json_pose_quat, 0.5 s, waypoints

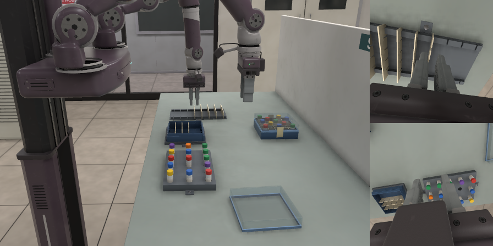R 525 -88 228, 0 0 -100, 0 -100 0, 36. L 380 356 74, 0 0 -100, -100 0 0, 16. Base. Camera 330 -1056 510, 0 94 -35, 100 -1 -1
{"right": {"position": [0.525, -0.088, 0.228], "rotation": [0.000, -1.000, 0.000, 0.000], "gripper": 0.036}, "left": {"position": [0.380, 0.356, 0.074], "rotation": [0.002, 0.706, -0.708, 0.001], "gripper": 0.016}, "base": [0.000, 0.000, 0.000]}

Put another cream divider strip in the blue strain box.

{"left": {"position": [0.383, 0.378, 0.034], "rotation": [0.001, 0.707, -0.708, -0.001]}}
